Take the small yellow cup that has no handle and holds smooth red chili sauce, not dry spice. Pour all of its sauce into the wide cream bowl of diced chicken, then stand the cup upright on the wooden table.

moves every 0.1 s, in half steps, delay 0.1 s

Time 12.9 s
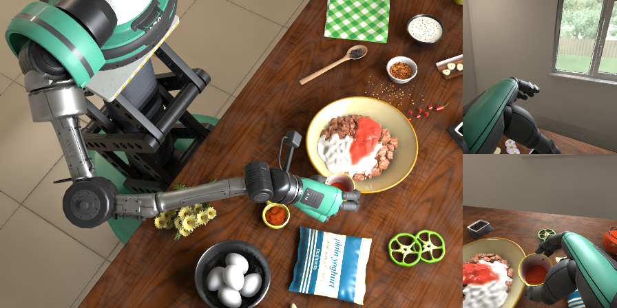C561 R539815402538577551584494446054t515511624i524582626m506579625r490542556l478542551e414789382 L560726465536559428410542489096t515512623i521394624m504394625r487393622l472396602e523773554

R528484549476468502500
R528490549475470503500
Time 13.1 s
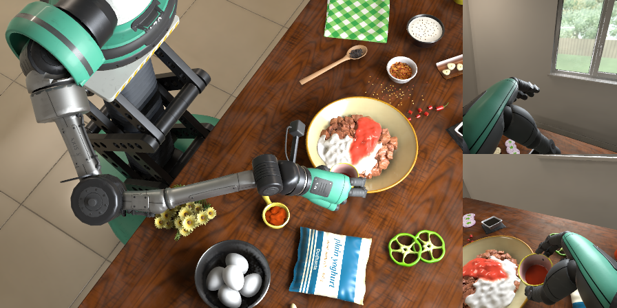C561 R542813407532581549590491457054t515511624i524582626m506579625r490542556l478542551e419787383 L560726465536560428410542489096t515512623i521394624m504394625r487393622l472396602e523773554

R528494549475472503500
R525498550472474504500
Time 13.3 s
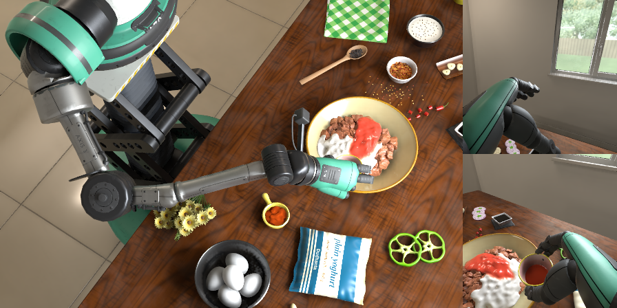C561 R544812412526586544594489468054t515511624i524582626m506579625r490542556l478542551e424785384 L560726465536560428410542489096t515512623i521394624m504394625r487393622l472396602e523773554

R526498551469476504500
R523500548469480504500
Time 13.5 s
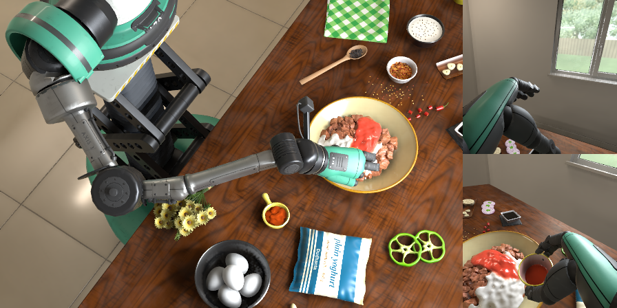C561 R546812415522589540596487475054t515511624i524582626m506579625r490542556l478542551e429783385 L560726465536560428410542489096t515512623i521394624m504394625r487393622l472396602e523772554

R520500543472486504500e540492523
R514502528479492501500
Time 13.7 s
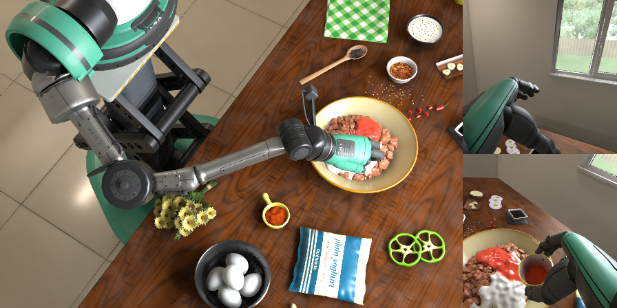C561 R549813421517594528598487486054t515511624i524582626m506579625r490542556l478542551e434781388 L560726465536560428410542489096t515512623i521394624m504394625r487393622l472396602e523772554

R507500513
R500500503
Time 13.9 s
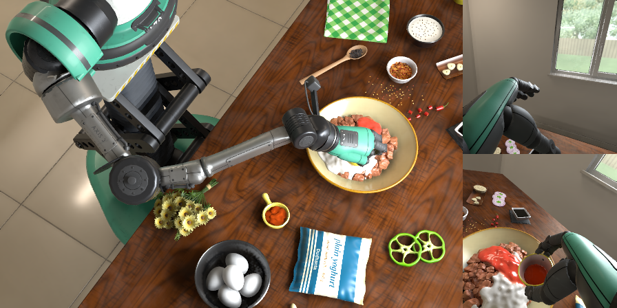C561 R550813424516596522598486489054t515511624i524582626m506579625r490542556l478542551e437781390 L560726466536560428410542489096t515512623i521394624m504394625r487393622l472396602e523773554

hold
hold
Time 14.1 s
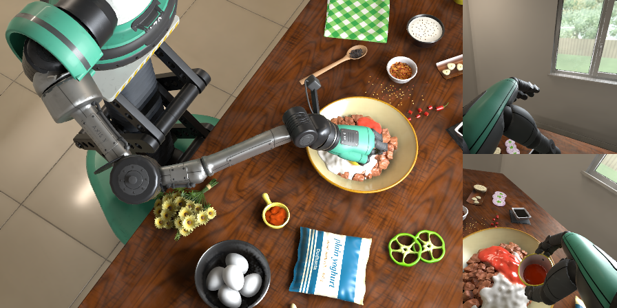C561 R550813424516596522598486489054t515511624i524582626m506579625r490542556l478542551e438781390 L560726465536560428410542489096t515512623i521394624m504394625r487393622l472396602e524773554

hold
hold
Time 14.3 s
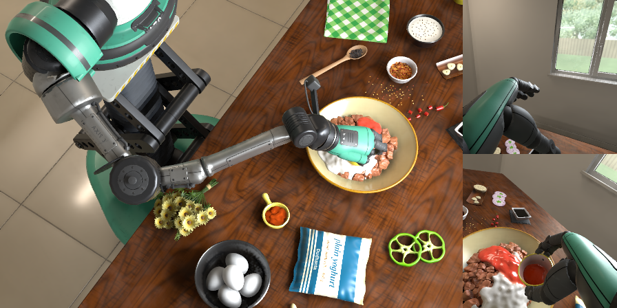C561 R550813424516596522598486489054t515511624i524582626m506579625r490542556l478542551e437781390 L560726465536560428410542489096t515512623i521394624m504394625r487393622l472396602e523773554

R499500502
hold
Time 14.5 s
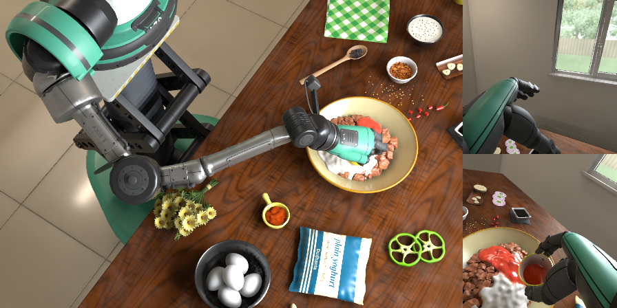C561 R550813424516596522598486489054t515511624i524582626m506579625r490542556l478542551e437781390 L560726465536559428410542489096t515512623i521394624m504394625r487393622l472396602e523773554

hold
hold
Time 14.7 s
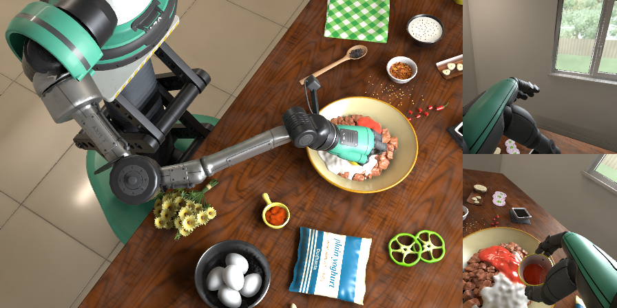C561 R550814424516596522598486489054t515511624i524582626m506579625r490542556l478542551e437781390 L560726465536560428410542489096t515512623i521394624m504394625r487393622l472396602e523773554

hold
R499496504484500501500
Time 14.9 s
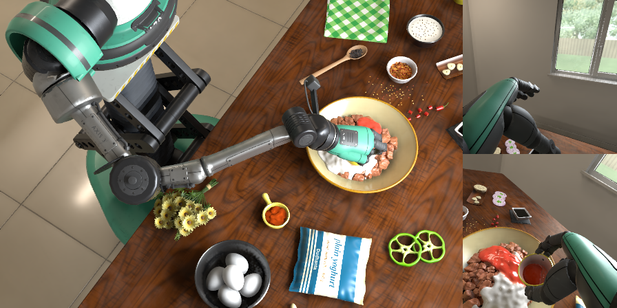C561 R550814424516596522598486489054t515511624i524582626m506579625r490542556l478542551e437781390 L560726465536560428410542489096t515512623i521394624m504394625r487393622l472396602e523773554

R499496507470500499500
R499494512461500498500
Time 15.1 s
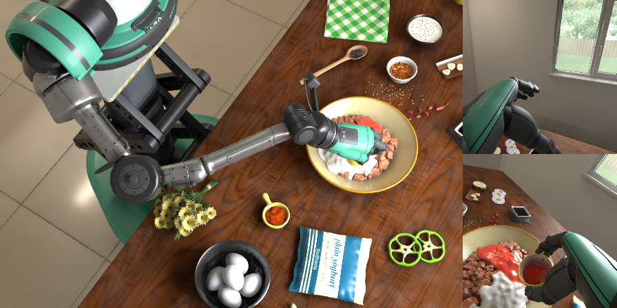C561 R550813424516597516598485490054t515511624i524582626m506579625r490542556l478542551e438780390 L560726465536560428410542489096t515512623i521394624m504394625r487393622l472396602e523773554

R499494512460500497500
R499496514460500497500
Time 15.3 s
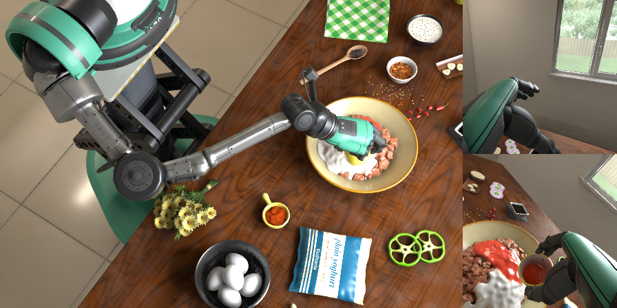C561 R550813425517598502598483492054t515511624i524582626m506579625r490542556l478542551e439779391 L560726465536560428410542489096t515512623i521394624m504394625r487393622l472396602e523773554

R499498514461500498500
R498498516461500498500
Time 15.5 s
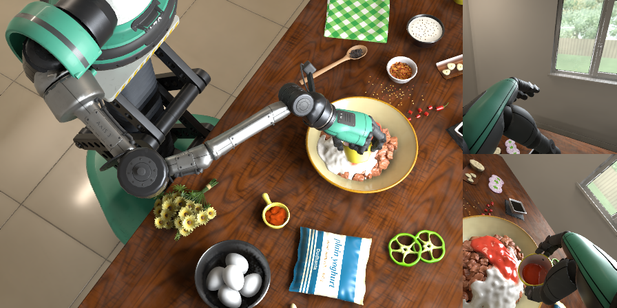C561 R550813425519597488598481495054t515511624i524582626m506579625r490542556l478542551e441778392 L560726465536559428410542489096t515512623i521394624m504394625r487393622l472396602e523773554

R498496516460500497500e523480513
R498498516460500497500e527464511
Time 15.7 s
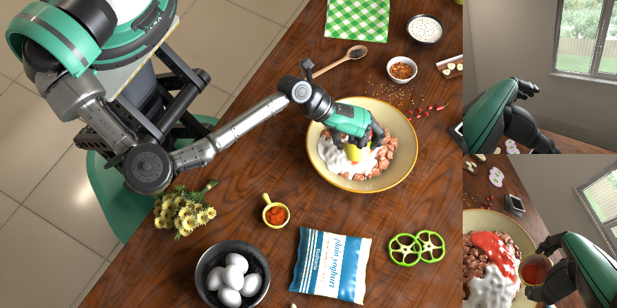C561 R550813426520595474598479498054t515511624i524582626m506579625r490542556l478542551e443777393 L560726465536560428410542489096t515512623i521394624m504394625r487393622l472396602e523773554

R499498517460500497500e533450513
R499496517461500498500e535444517
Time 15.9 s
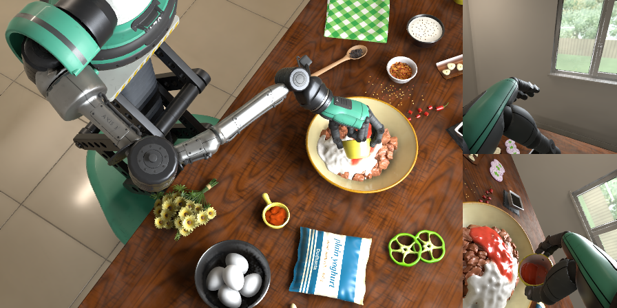C561 R550813428521590461597477501054t515511624i524582626m506579625r490542556l478542551e446773394 L560726465536559428410542489096t515512623i521394624m504394625r487393622l472396602e523772554

R499496517461500498500e537444524
R498496516461500498500e537444531
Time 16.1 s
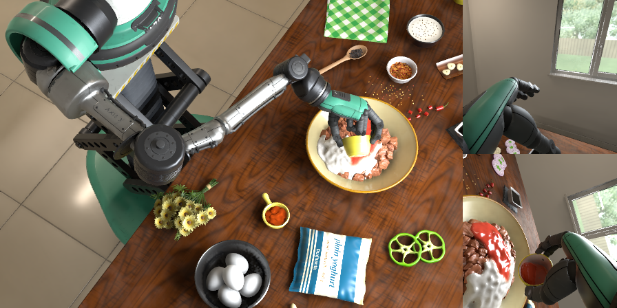C561 R550812429522583449597477504054t515511624i524582626m506579625r490542556l478542551e450768396 L560726465536560428410542489096t515512623i521394624m504394625r487393622l472396602e523773554

R498500516460500497500e538446539
R499498517460500497500e537448547
